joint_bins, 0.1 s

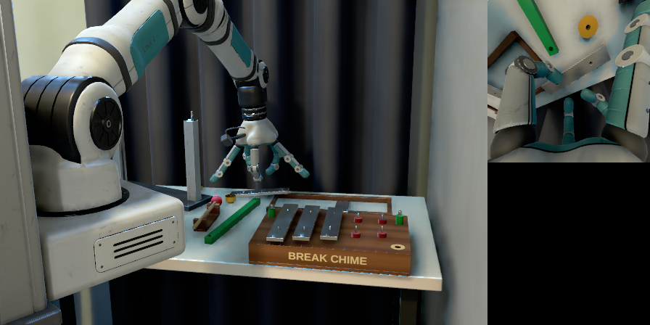R joints -26 57 64 -5 57 -8, 696 286 50, 7 -5 -100, 81 59 2, 42, tips 0 -29 133, 111 -36 131, 17 23 133, -17 23 133, -113 -36 129. Torso joints 628. Base. Camera -286 -704 448, 66 71 -25, 73 -69 -2

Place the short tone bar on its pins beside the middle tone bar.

128 129 127 129 127 128 67 128 128 128 128 128 128 128 128 128 128 128 128 128 128 128 128 128 128 128
